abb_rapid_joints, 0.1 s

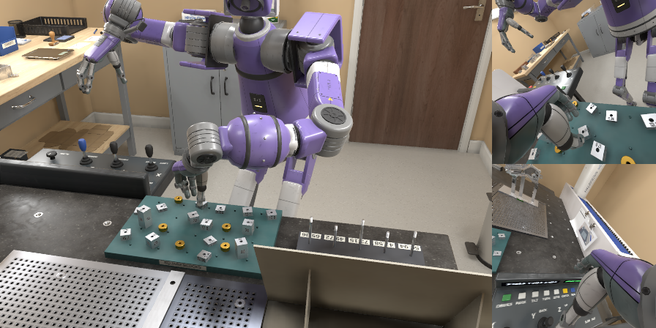R joints 130 96 -74 143 80 -93 61, 351 -333 272, 0 0 -100, 95 -30 0, 96, tips 15 -12 123, 21 106 124, 4 106 125, -13 107 122. L joints 94 32 -69 80 107 -86 -74, 488 65 91, 0 -1 -100, 48 88 -1, 34, tips 15 -22 124, 23 -72 125, 6 -72 125, -10 -40 66. Torso joints 439. Camera 1225 640 695, -76 -44 -48, -50 87 -1
T_ROB_R: MoveAbsJ [129.7,96.0,-73.6,142.7,80.5,-92.9,61.1], vmax, fine, tool0;
T_ROB_R: g_MoveTo 96.0;
T_ROB_R: Set_thumb [15.0,-12.0,123.1];
T_ROB_R: Set_index [21.1,105.6,124.2];
T_ROB_R: Set_middle [4.0,106.3,125.3];
T_ROB_R: Set_ring [-12.5,106.7,121.6];
T_ROB_L: MoveAbsJ [94.4,31.5,-69.0,80.4,106.9,-85.6,-73.6], vmax, fine, tool0;
T_ROB_L: g_MoveTo 34.4;
T_ROB_L: Set_thumb [14.8,-22.2,124.4];
T_ROB_L: Set_index [23.5,-71.5,125.4];
T_ROB_L: Set_middle [6.0,-71.5,125.2];
T_ROB_L: Set_ring [-10.0,-40.2,66.4];
Set_torso [438.8];

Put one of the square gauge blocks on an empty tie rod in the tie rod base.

T_ROB_L: MoveAbsJ [94.3,27.9,-69.8,75.7,106.4,-88.2,-79.8], vmax, fine, tool0;
T_ROB_L: g_MoveTo 34.8;
T_ROB_L: Set_thumb [14.7,-21.8,124.5];
T_ROB_L: Set_index [23.4,-71.6,125.4];
T_ROB_L: Set_middle [6.0,-71.7,125.3];
T_ROB_L: Set_ring [-10.0,-40.0,65.9];
